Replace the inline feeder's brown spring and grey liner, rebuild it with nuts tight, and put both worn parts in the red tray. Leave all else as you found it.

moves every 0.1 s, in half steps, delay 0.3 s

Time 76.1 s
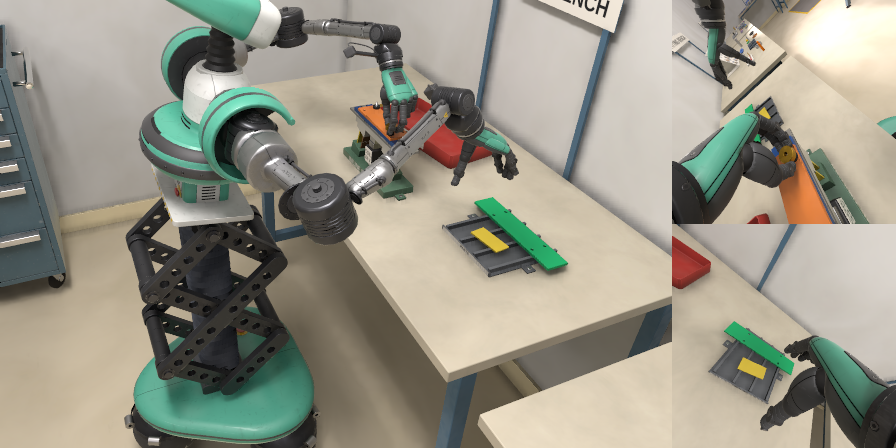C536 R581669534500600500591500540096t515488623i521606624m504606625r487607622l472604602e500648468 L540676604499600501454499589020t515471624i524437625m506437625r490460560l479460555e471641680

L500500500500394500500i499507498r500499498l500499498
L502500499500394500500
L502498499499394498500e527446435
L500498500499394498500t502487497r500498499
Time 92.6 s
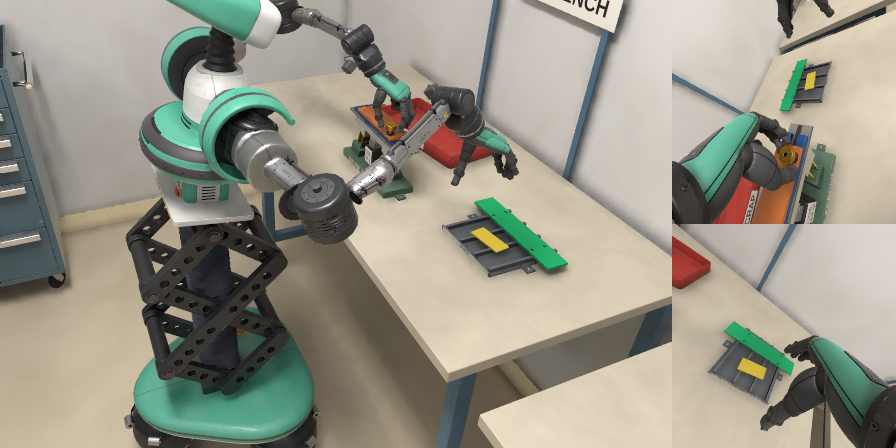C536 R581669534500600500591500540096t515488623i521606624m504606625r487607622l472604602e500648468 L539675603500600501411500547033t515477624i524429626m506429625r490459564l479461559e467630681

L499498498499610503500e545536454
L499500498500610500500
L500500500500610500500e556504420
L500500500500608500500
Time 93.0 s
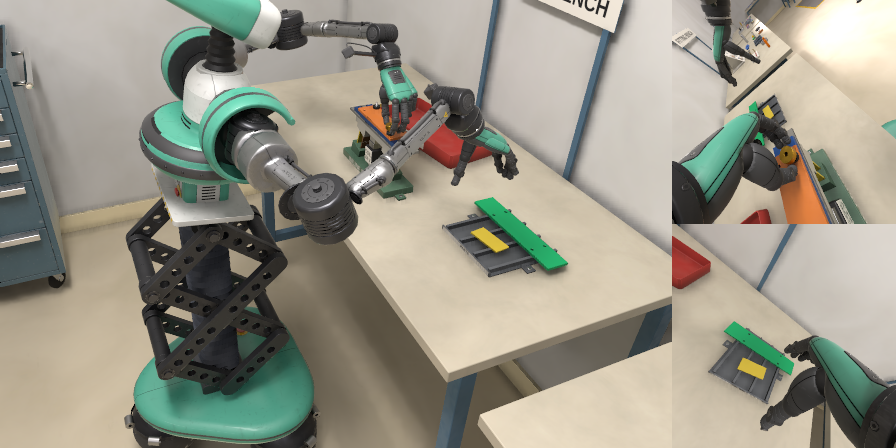C536 R581669534500600500591500540096t515488623i521606624m504606625r487607622l472604602e500648468 L540675604500600500467500594033t515478624i524429626m506429625r490460566l478461560e471642681

L499498498500590500500
L499500498500566500500e530488431
L500500500502538499500
hold
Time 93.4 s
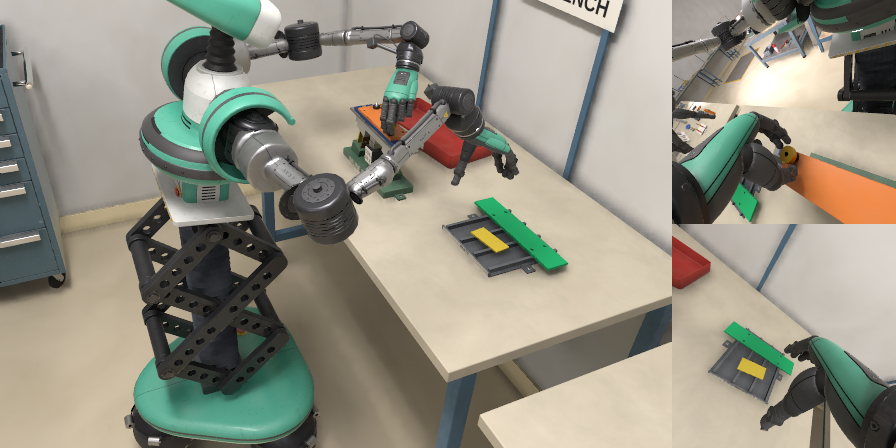C536 R581669534500600500591500540096t515488623i521606624m504606625r487607622l472604602e500647468 L540675604500600499541501591033t515478624i524429626m506429625r490460566l478461560e482645665

L499500503
hold
Lt500499500i500503500m500501500
Lt500495500i500506500m500505500
